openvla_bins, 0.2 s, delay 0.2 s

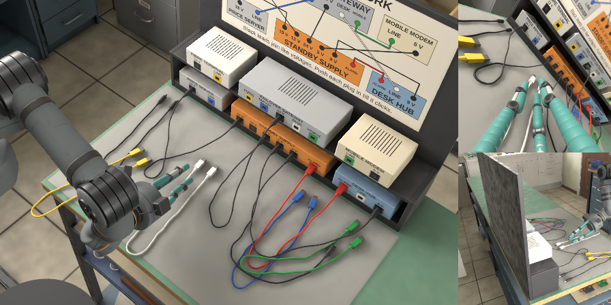R -117 56 1476, 52 -40 75, 23 -79 -57, 28. Base. Camera 1257, 4 -60 -80

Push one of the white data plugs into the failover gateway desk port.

132 124 132 128 128 128 56 128 128 128
